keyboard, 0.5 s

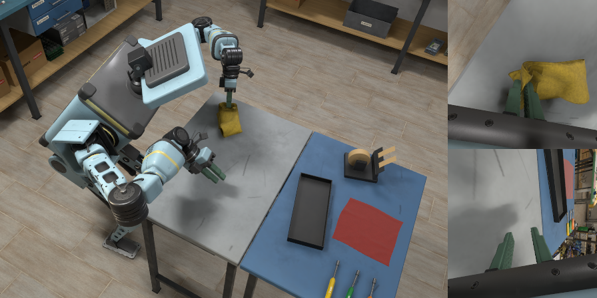R 52 1163 890, 73 64 -25, 60 -77 -21, 30. L 94 1208 1327, 0 94 -34, -2 -34 -94, 8. Base. Camera 2061, 5 75 66, 100 -6 0

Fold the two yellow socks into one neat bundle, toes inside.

L> f5 w4
